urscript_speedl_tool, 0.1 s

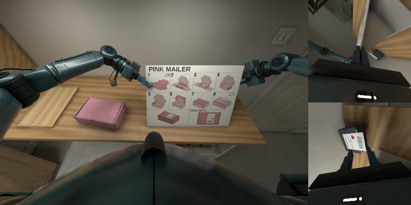R 442 391 493, -17 82 55, 24 58 -78, 40. L -21 339 388, 81 51 -29, 1 48 88, 3. Base. Head 0 50. Camera 531, 0 77 64, 100 0 0

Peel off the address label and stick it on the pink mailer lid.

speedl(in_tool([0.008, 0.011, 0.054, 0.00, 0.00, 0.00]), a=5) # right
rq_move(163) # right
speedl(in_tool([0.000, 0.000, 0.000, 0.00, 0.00, 0.00]), a=5) # left
rq_move(245) # left
set_base([0.000, 0.000, 0.00])
set_head([0.00, 0.00])
